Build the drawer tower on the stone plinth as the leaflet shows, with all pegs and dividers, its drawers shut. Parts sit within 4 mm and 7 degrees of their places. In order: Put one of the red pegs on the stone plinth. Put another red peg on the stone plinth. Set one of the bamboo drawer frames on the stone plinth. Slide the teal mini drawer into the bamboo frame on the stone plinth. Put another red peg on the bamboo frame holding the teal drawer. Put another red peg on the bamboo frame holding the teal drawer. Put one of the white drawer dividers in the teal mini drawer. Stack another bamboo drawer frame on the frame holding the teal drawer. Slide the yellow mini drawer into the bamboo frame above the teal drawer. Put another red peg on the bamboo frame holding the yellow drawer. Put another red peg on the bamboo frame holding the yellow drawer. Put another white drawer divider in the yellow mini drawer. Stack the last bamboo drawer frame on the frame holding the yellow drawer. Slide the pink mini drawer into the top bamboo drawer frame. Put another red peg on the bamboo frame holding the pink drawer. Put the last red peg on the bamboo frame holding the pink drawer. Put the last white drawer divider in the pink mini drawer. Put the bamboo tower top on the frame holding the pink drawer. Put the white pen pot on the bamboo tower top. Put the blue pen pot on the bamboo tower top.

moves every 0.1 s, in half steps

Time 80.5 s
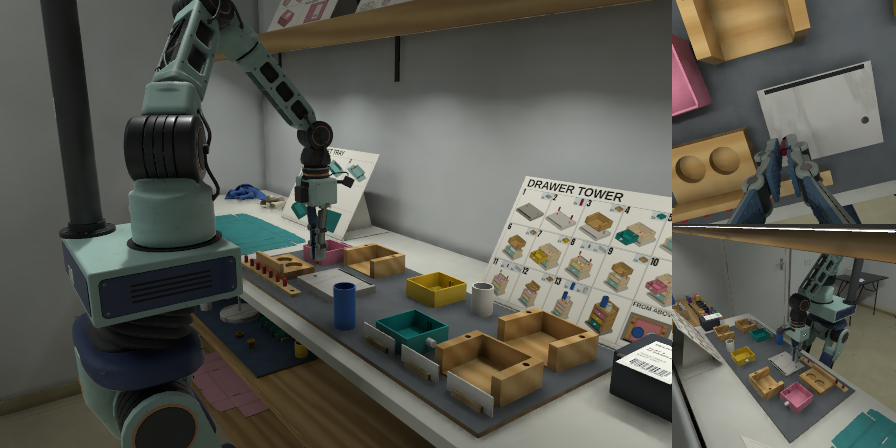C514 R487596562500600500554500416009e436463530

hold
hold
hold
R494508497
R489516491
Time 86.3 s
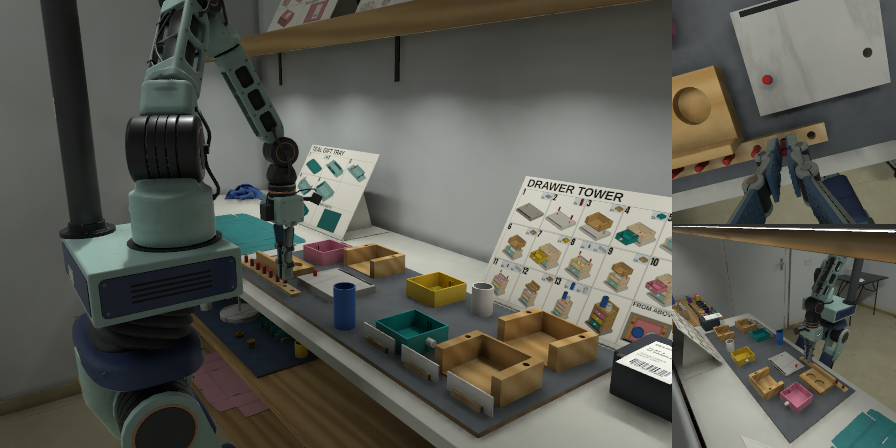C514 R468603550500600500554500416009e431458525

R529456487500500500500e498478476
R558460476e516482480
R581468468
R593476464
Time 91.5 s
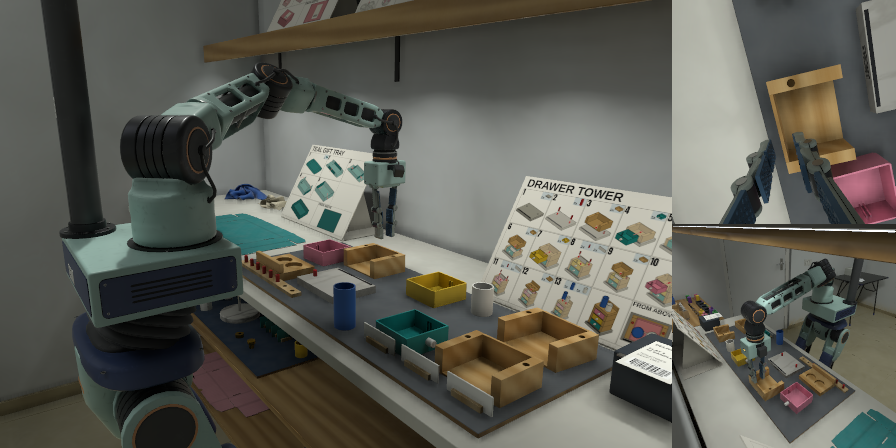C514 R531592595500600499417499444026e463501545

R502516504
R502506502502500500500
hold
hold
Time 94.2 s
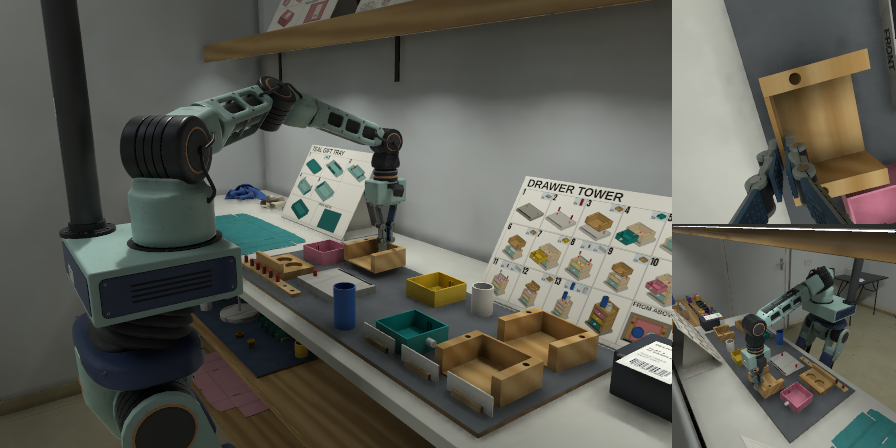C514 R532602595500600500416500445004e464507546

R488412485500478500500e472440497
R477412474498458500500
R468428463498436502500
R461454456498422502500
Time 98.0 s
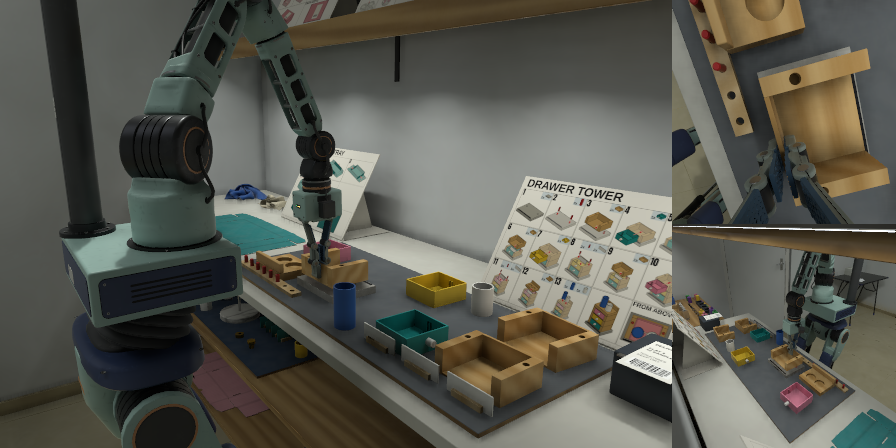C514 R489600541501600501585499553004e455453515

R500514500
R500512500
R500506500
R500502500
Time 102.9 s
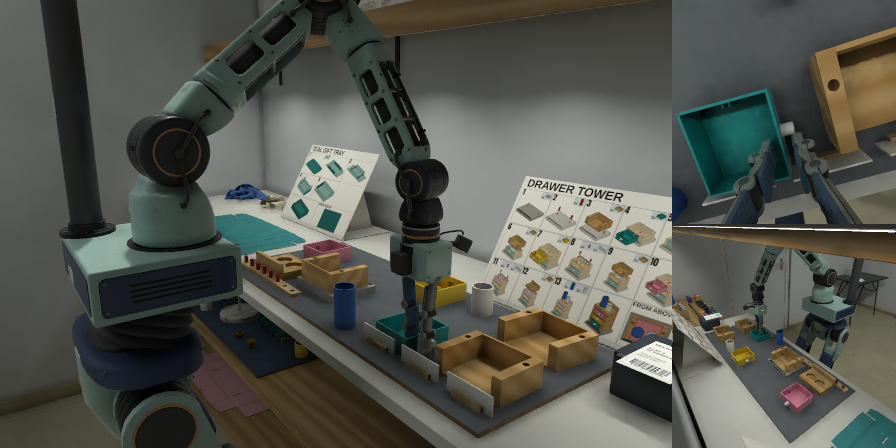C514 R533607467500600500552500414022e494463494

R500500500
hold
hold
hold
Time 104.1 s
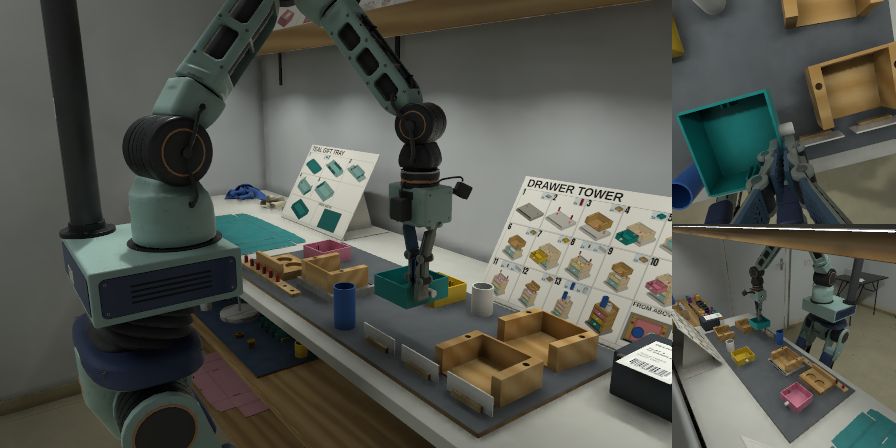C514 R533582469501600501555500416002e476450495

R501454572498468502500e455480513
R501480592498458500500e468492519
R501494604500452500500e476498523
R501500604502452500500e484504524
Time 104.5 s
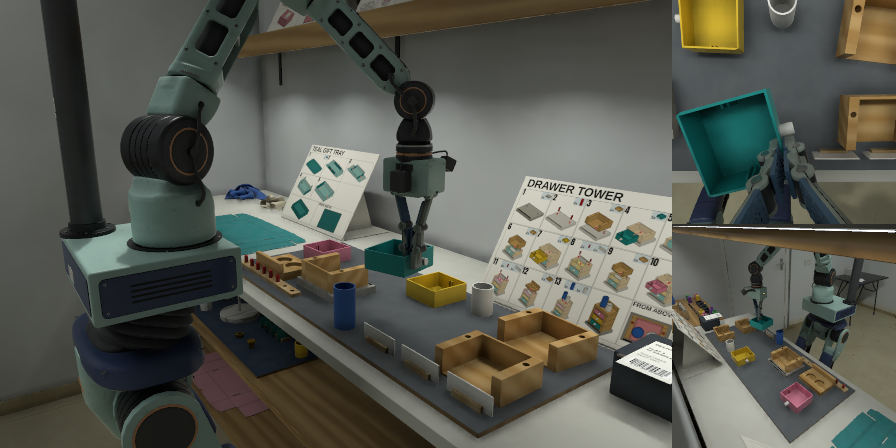C514 R533576488500600499577499436002e468448499

R499502607502452500500
R499502607502452500500
R499502607502450500500
R499502607502450500500
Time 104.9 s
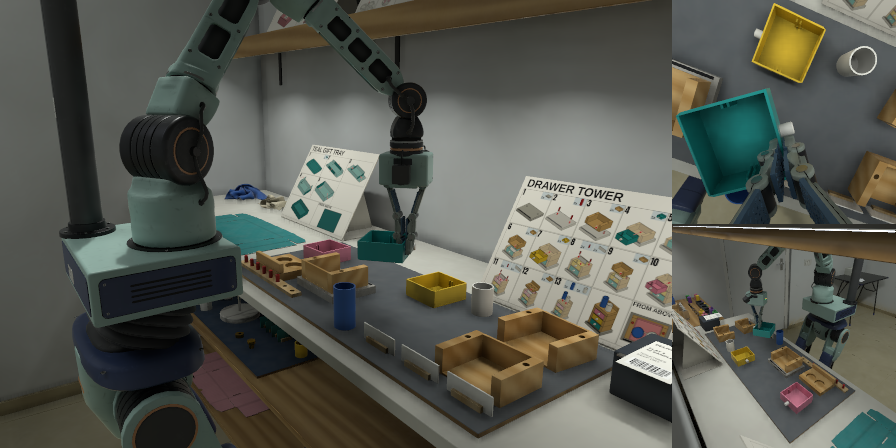C514 R533577511500600500595500469002e466450505

R499502607500452500500
R501500604500452500500e499522534
R501502604502452500500e501524534
R499502607502452500500e505526532
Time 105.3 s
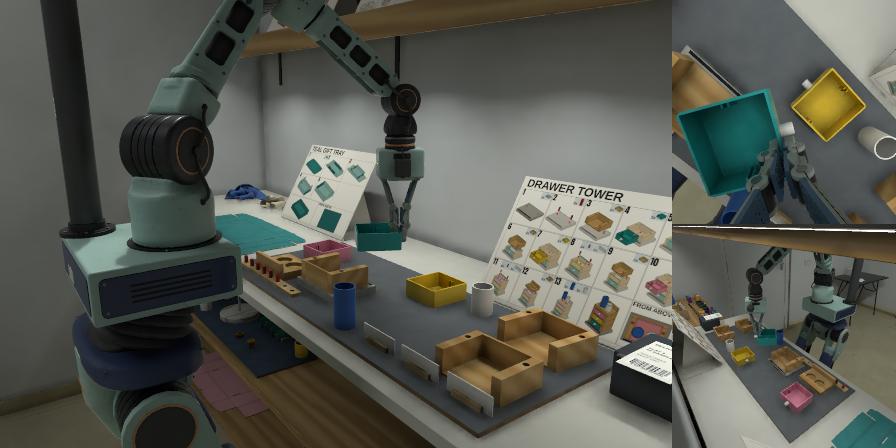C514 R532577535500600499600500506002e465455512

R499502605502452500500e507528531
R500504602502452500500
R500512599502454500500
R500536580502464500500
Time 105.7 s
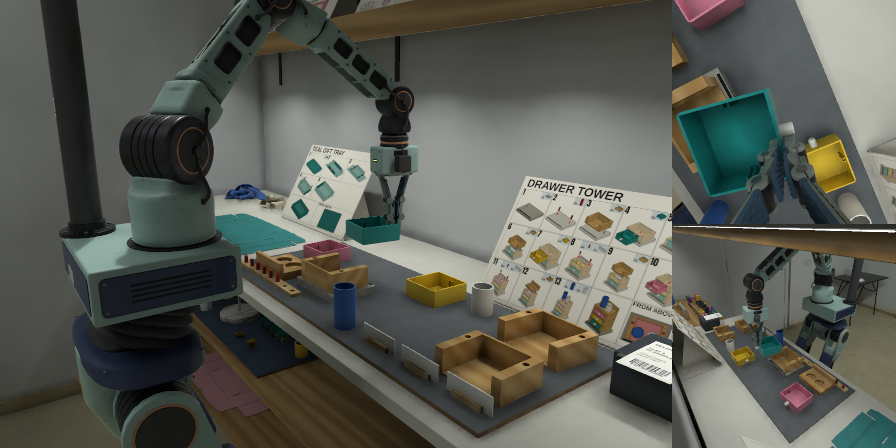C514 R532579557500600499591500541002e468462520

R500560562502472500500
R501572534502484500500
R501568512
R500548502
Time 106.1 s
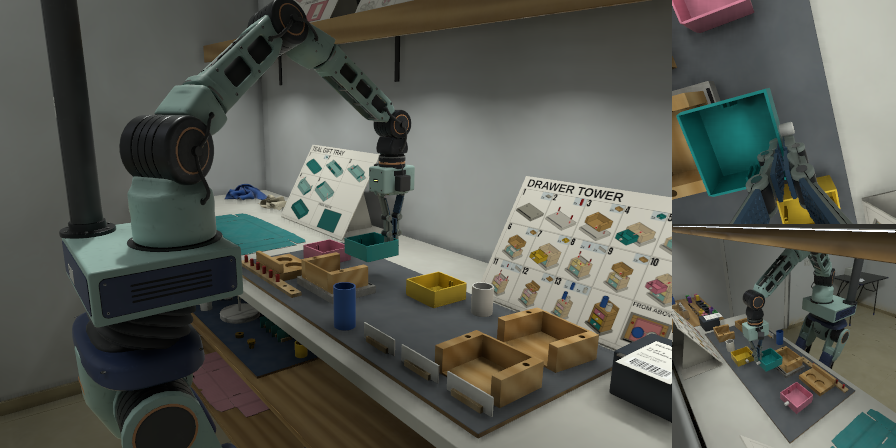C514 R532593566500600500584501554002e473472526

R500524500
R500510498
R500502498500500500500
hold
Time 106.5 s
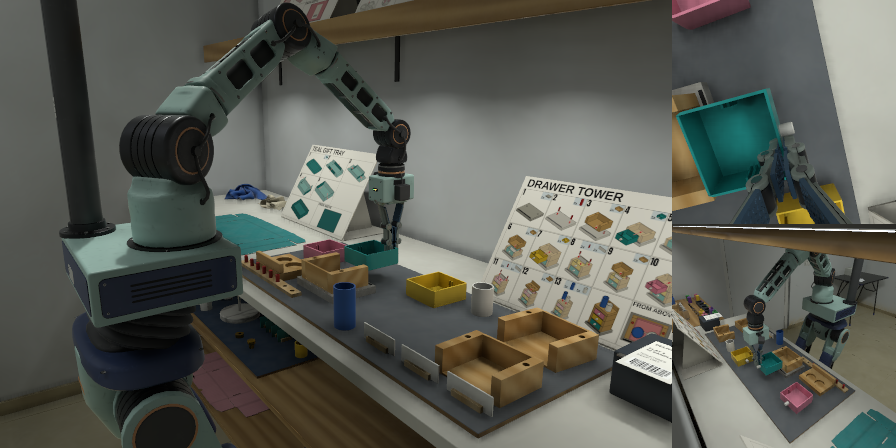C514 R532596566500600500585500553002e473474526

hold
hold
R500514500
R498526500e501518512
R494524499
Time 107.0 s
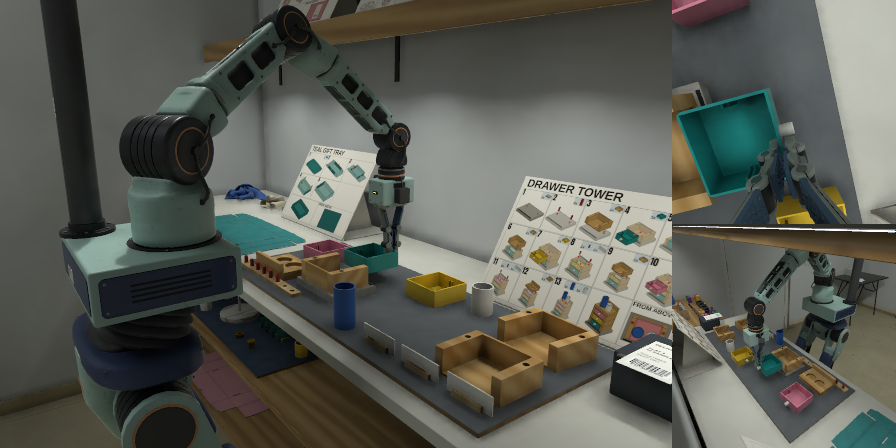C514 R532599566500600500585500553002e474475528

R487514493
R483506490
R481502488
R478500486
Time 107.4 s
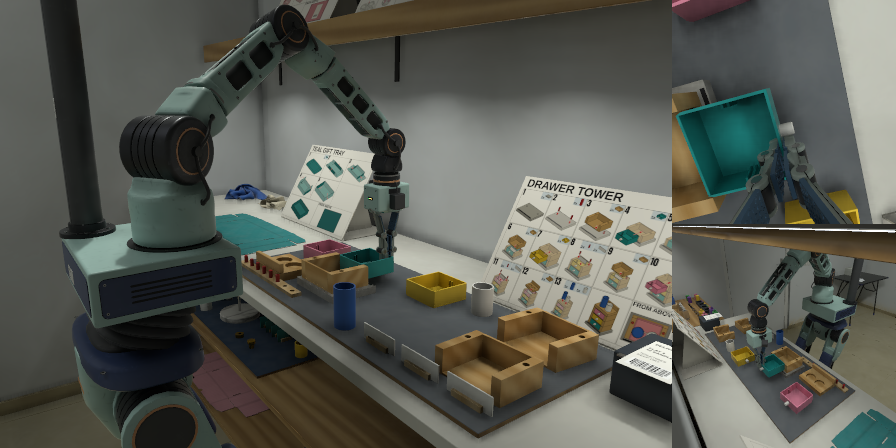C514 R529601564500600500585500553002e472474527

R472498483
R464498480
R457500474
R455500470498498502500
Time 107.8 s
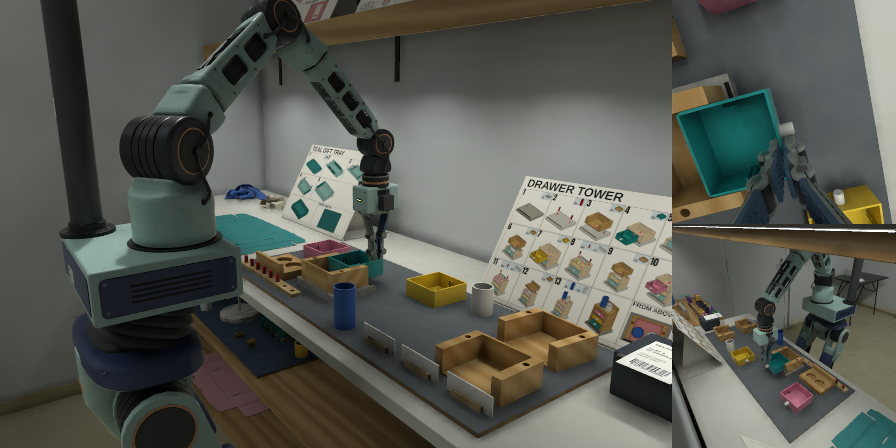C514 R522601560500600500585499553002e468469525

R455500472
R459500476
R466500479
R476502484
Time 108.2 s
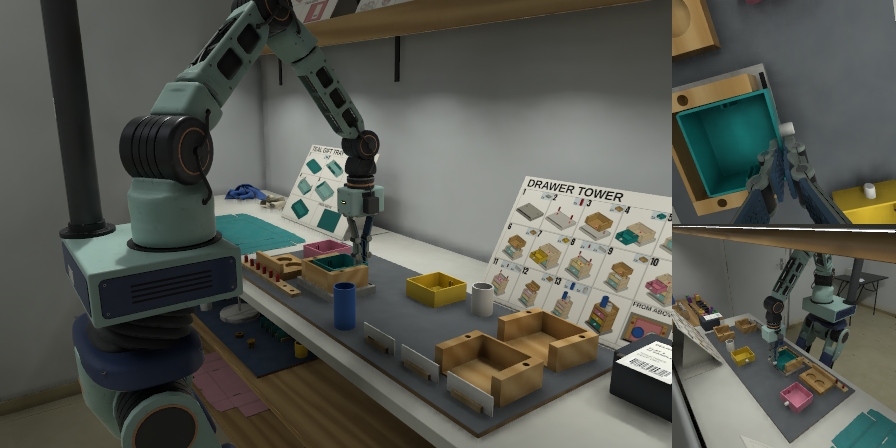C514 R512601554500600500584500554002e465464523

R483504490
hold
hold
hold
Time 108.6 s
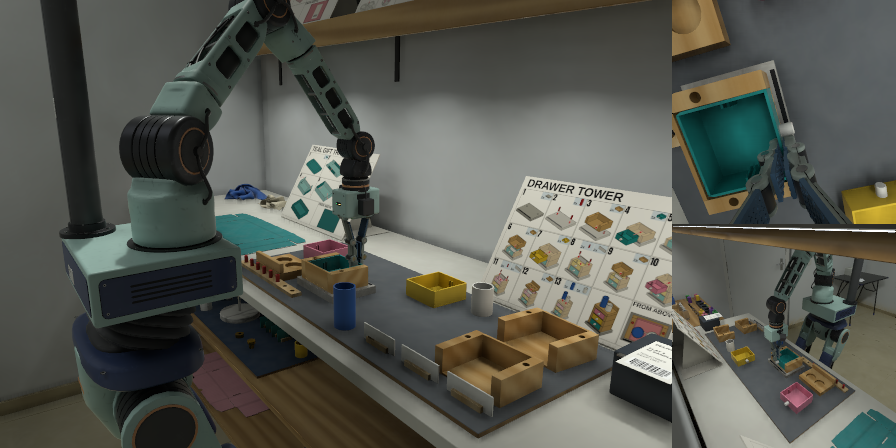C514 R510602553499600499584501554002e464463522

hold
R500500498502500500511
hold
R500500500500500500500
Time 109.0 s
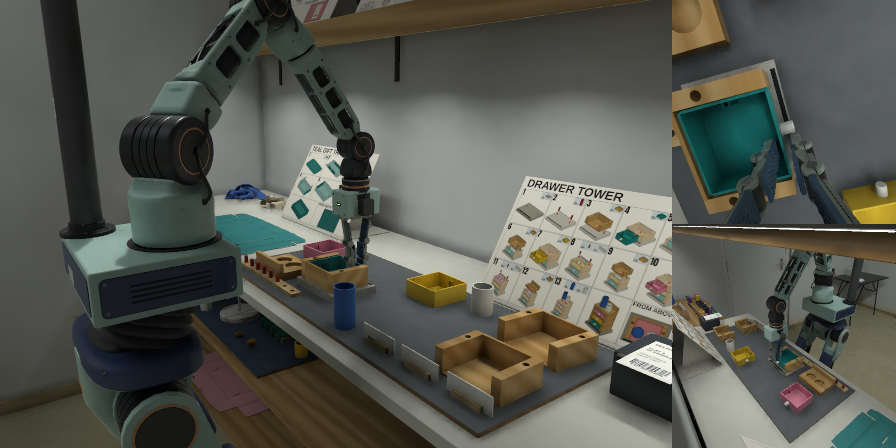C514 R510602552500600500584500554017e464463522

Re491502507
hold
hold
hold
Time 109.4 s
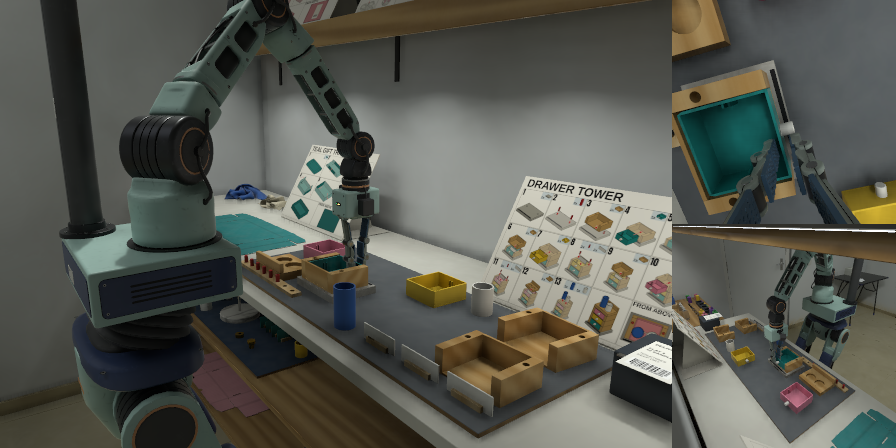C514 R510602553500600500584500554017e463463523

R500480500
R498460500500502500507
R490450501
R476454502500504500500
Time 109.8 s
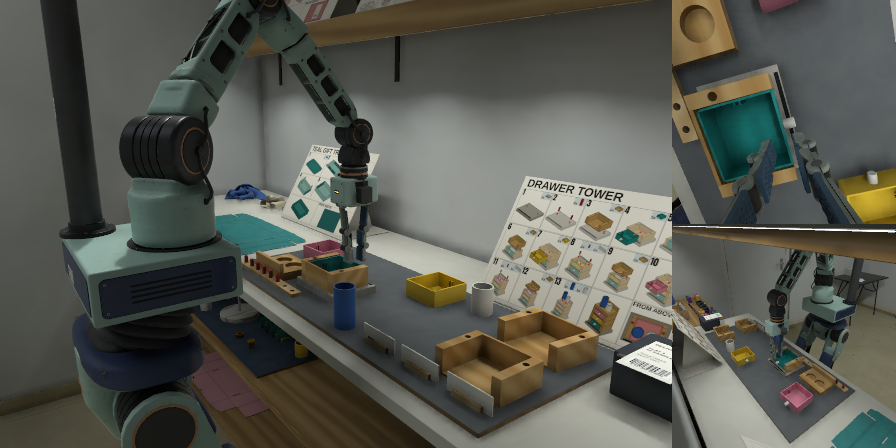C514 R508593553500600500585500553024e460459520

R446464508500508500500
R414476509500514500500
R399486512500516500500
R395494513498516500500
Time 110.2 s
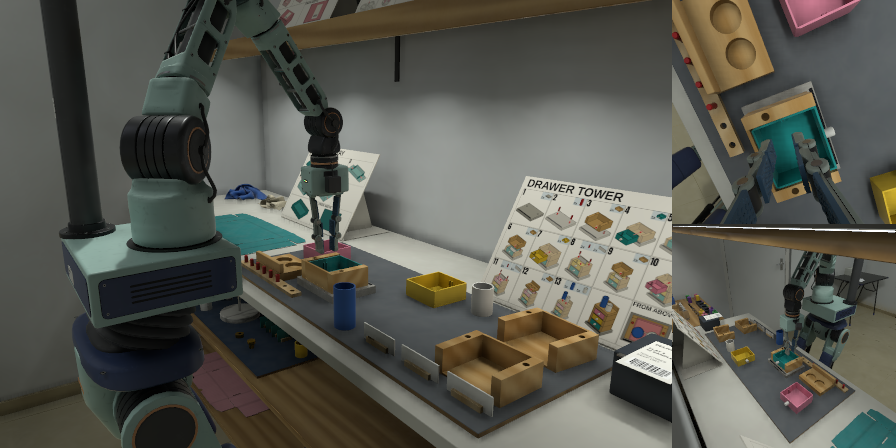C514 R490588555500600501590499544024e449452516

R391500513498518500500e432486499
R391506515500518500500e434492501
R401518514500516502500e448500503
R419528510500512502500e461508512
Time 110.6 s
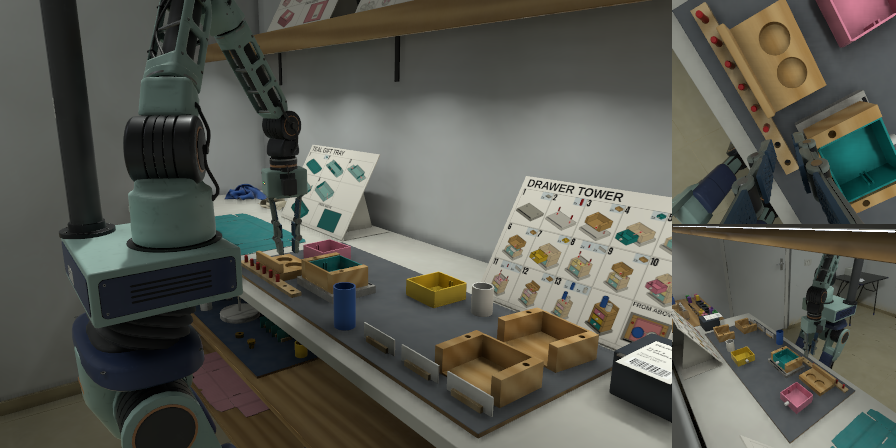C514 R469590557501600500594499533024e435450516

R452534505500508502500
R480532502
R496522500
R500506500
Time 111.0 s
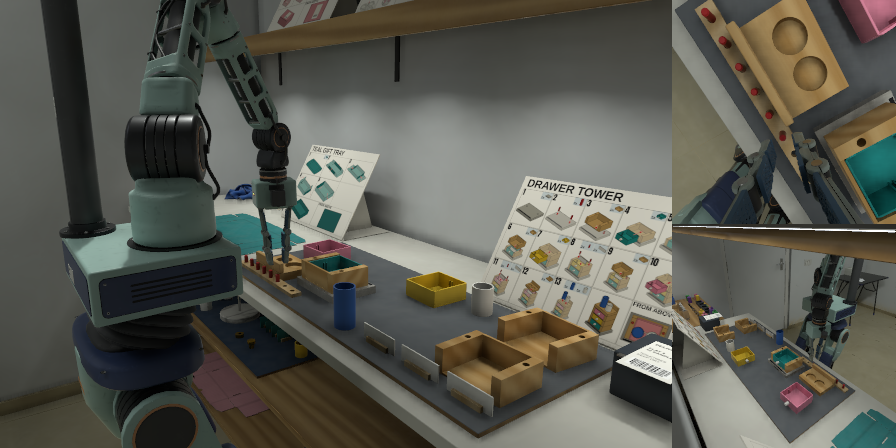C514 R463596558500600500596500530024e433453520

hold
hold
R500512500
R498524500
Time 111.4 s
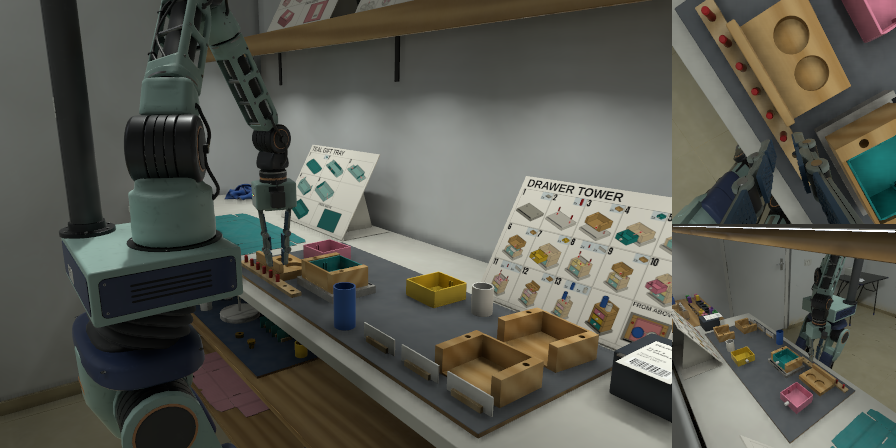C514 R463598558500600500595500530024e433453520

R498538500
R498544500
R498538500
R498524500
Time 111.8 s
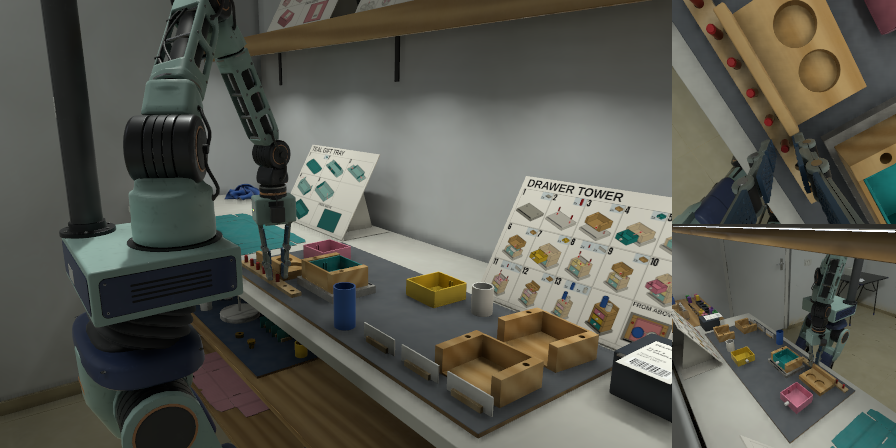C514 R462607558500600500595500530024e436458526

R500512500
hold
hold
hold
R500500500500500500489
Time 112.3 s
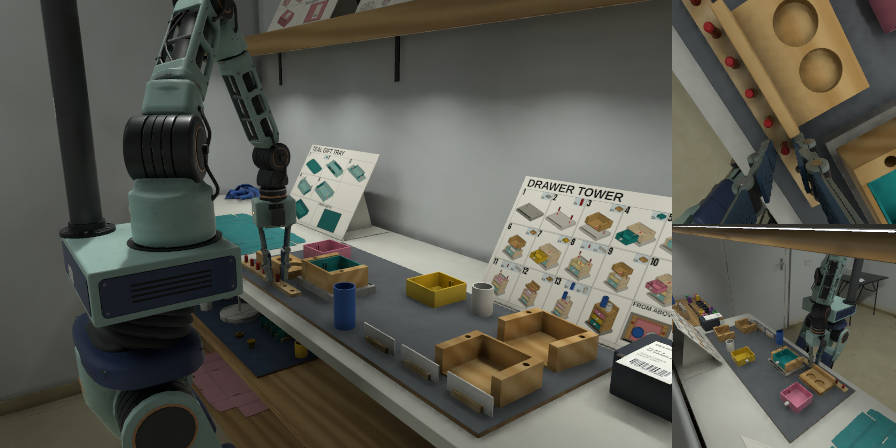C514 R462608558500600500595500530024e437459526

hold
hold
hold
R500500500500500500487
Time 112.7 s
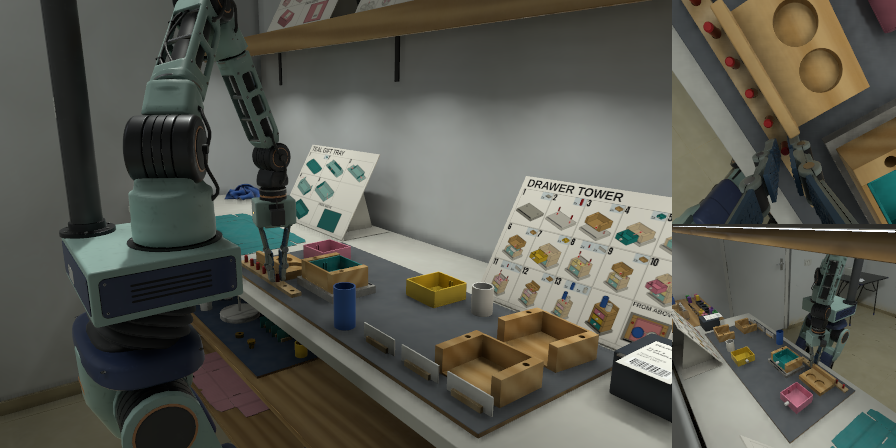C514 R462608558500600500595500530011e437459526

hold
hold
hold
hold
hold
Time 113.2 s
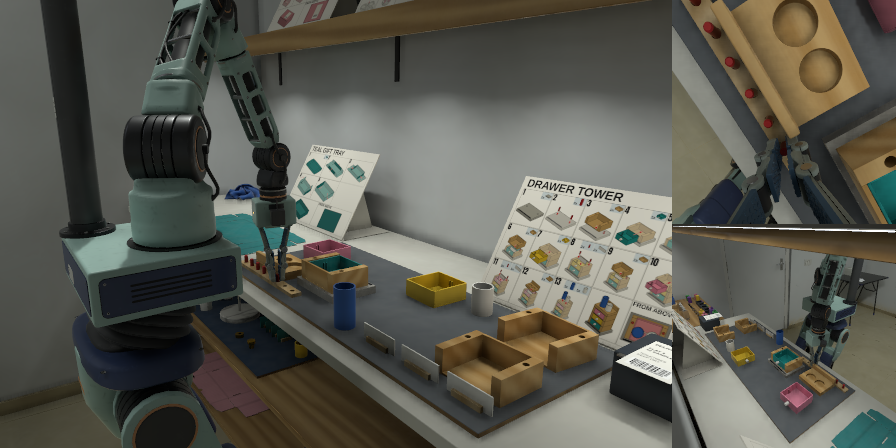C514 R462608558500600500595500530009e437459526

R500482500
R502460500
R512436503500496500500
R529424505498490500500e488464459
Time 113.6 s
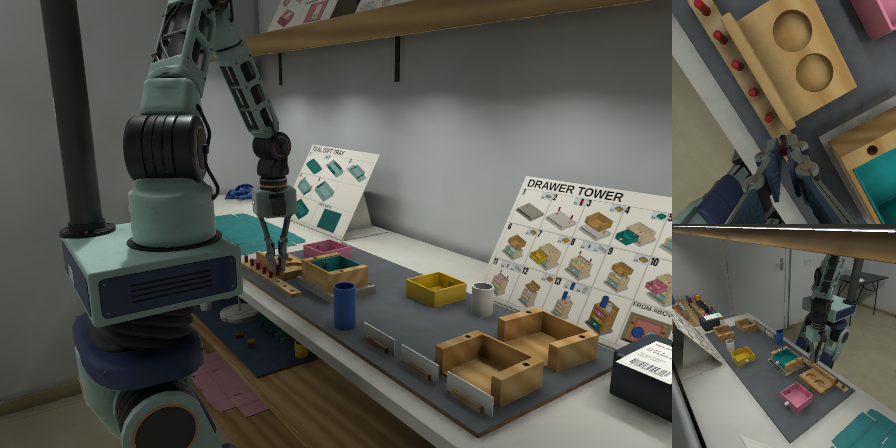C514 R463602558500600500595500530009e435454521

R551422509498482500500e502472464
R570428515498476500500
R578444514498474500500
R574462513500476498500
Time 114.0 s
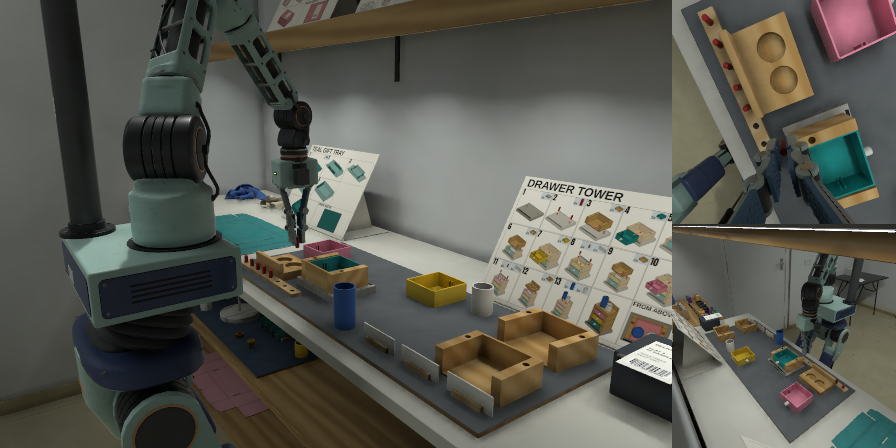C514 R477584561499600500589501546009e439449515

R549488509500484498500
R525510506500490500500
R510520503
R504514502
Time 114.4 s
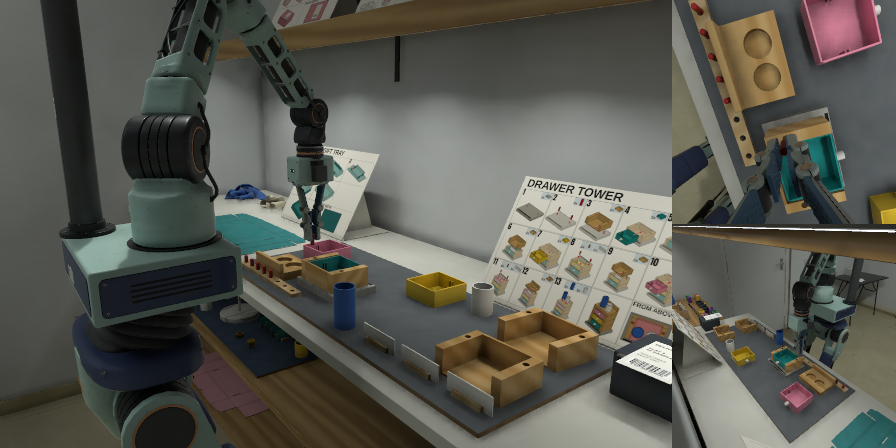C514 R484584562499600500584501554009e443451517

R500508500
hold
hold
hold
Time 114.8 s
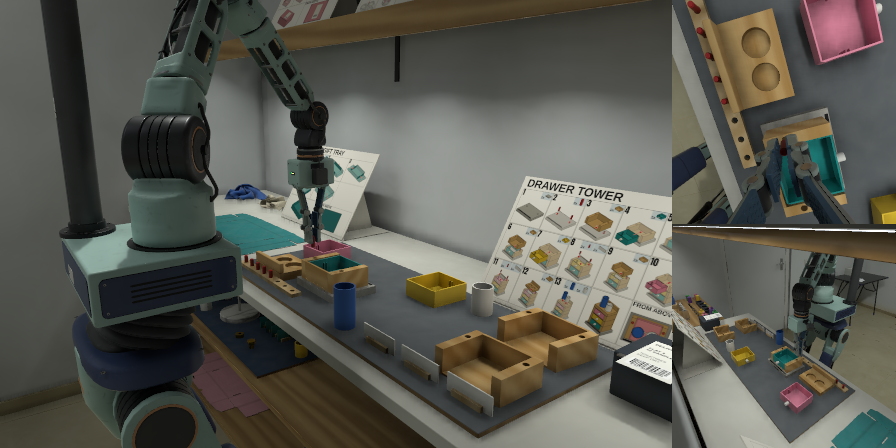C514 R484585562500600500584500554009e444452517

R502512496
R505524489
R505528491
R504526498
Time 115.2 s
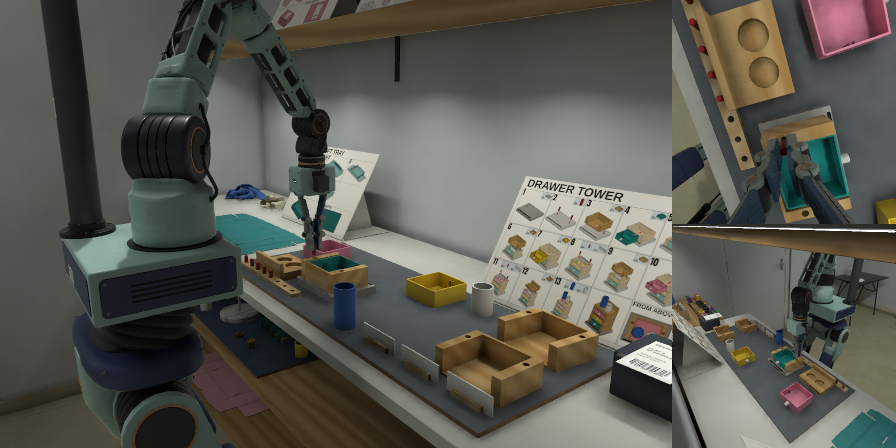C514 R485590561500600500584500553009e445453519

R500522500
R500520500
R500516500
R500514500
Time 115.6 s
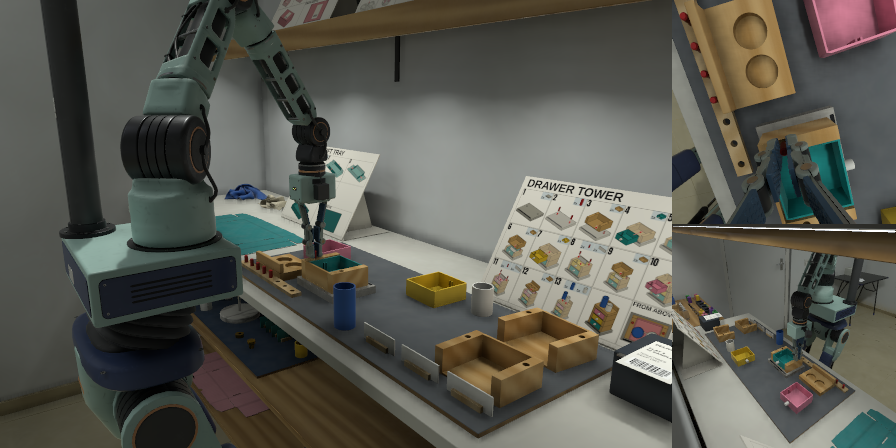C514 R485594561500600500584500554009e447455521

R500508500
hold
hold
R500502500500502500513
hold
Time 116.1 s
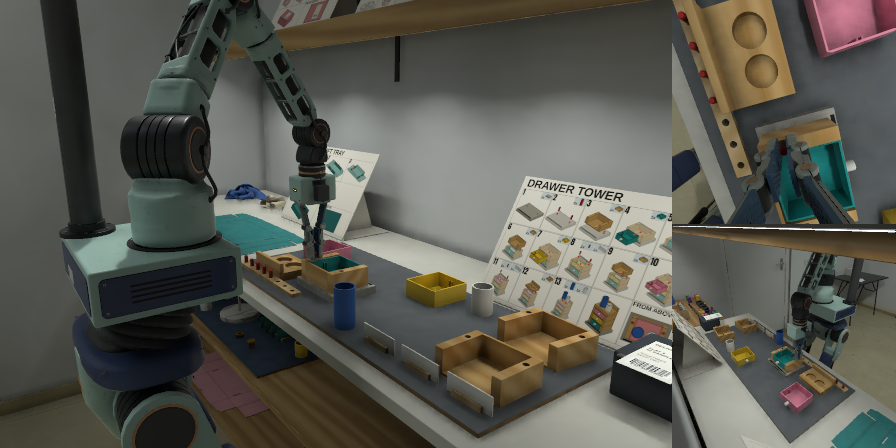C514 R485595561500600500585500553010e447456521

hold
hold
hold
hold
R498486500
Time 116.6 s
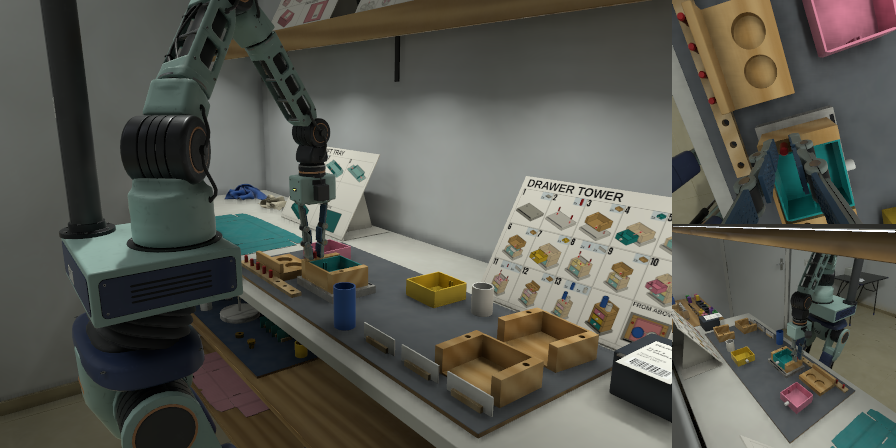C514 R485595561500600500585500553021e447456521

R496466500500502500500e480484486
R488458501500520500503
R474464505500542500500
R461480508500564500500
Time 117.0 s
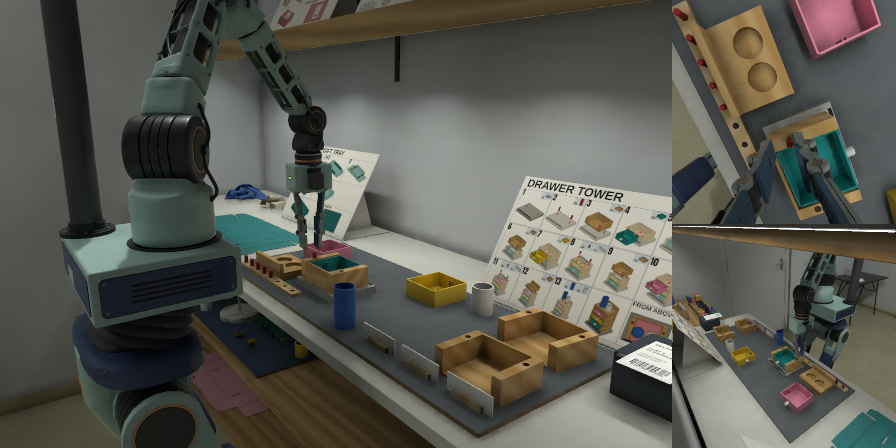C514 R482587561500600500592500539025e441452518

R449492509500582500500
R443500510500590500500e437506509
R443504510500592500500
R443510510500594500500
